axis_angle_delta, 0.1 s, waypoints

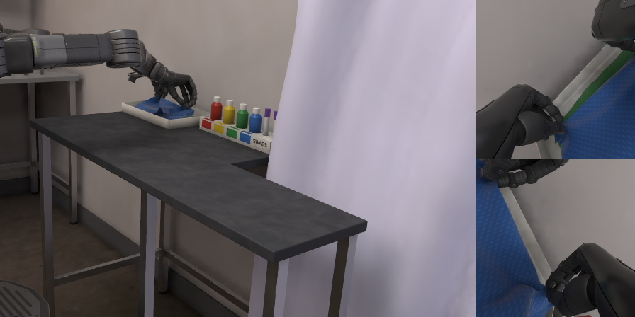R 749 -110 65, 35 -38 -85, 93 24 28, 0, tips 14 38 123, 21 50 125, 5 48 123, -12 47 122, -28 49 109. L 751 68 65, 10 3 -99, -97 24 -9, 0, tips 17 -47 125, 21 -61 125, 3 -52 127, -13 -49 122, -27 -51 109. Base. Camera -440 -1618 445, 66 69 -28, 73 -68 7

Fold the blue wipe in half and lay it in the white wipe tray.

right position: 1.4 -0.1 -1.2; rotation: -0.33 0.94 0.02 0.8; thumb: 0.2 1.0 -0.4; index: -0.1 -1.0 -0.4; middle: 0.0 0.0 0.0; little: 0.0 0.0 0.0
left position: 1.5 -0.1 -1.2; rotation: -0.12 -0.99 0.11 1.5; thumb: 0.0 -1.6 -0.6; index: 0.0 0.5 -0.2; middle: 0.1 0.9 -0.4; ring: 0.0 0.0 0.0; little: 0.0 0.0 0.0
base: 0.0 0.1 0.0
